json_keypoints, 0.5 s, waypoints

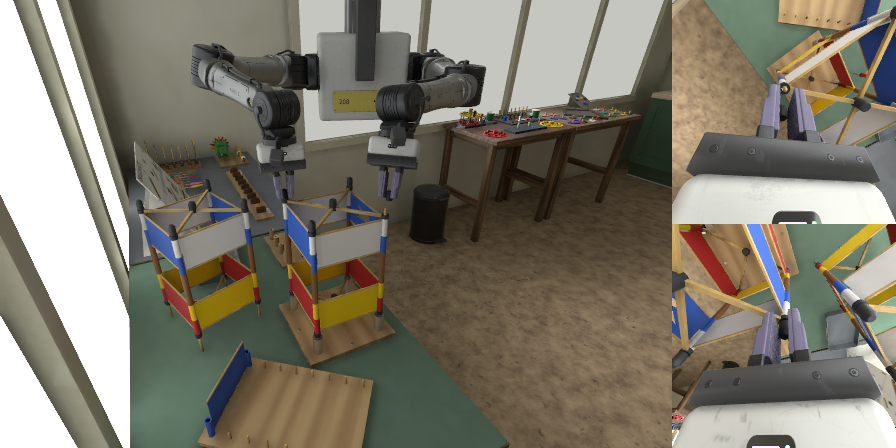R 652 -240 344, 14 3 -99, 20 -98 0, 13. L 730 -27 369, 39 -15 -91, -36 -93 0, 13. Camera 1408 -171 676, -87 5 -48, 6 100 -1
{"right": {"points": [635.9, -243.5, 462.5, 649.0, -224.1, 343.7, 655.5, -256.1, 343.7]}, "left": {"points": [682.9, -9.3, 478.3, 724.2, -42.4, 369.3, 736.0, -11.8, 369.4]}}

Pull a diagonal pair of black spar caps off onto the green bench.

{"right": {"points": [621.4, -237.1, 472.2, 635.6, -223.9, 353.3, 639.6, -243.6, 353.3]}, "left": {"points": [682.8, -9.3, 478.2, 726.3, -36.6, 369.3, 733.6, -17.7, 369.4]}}
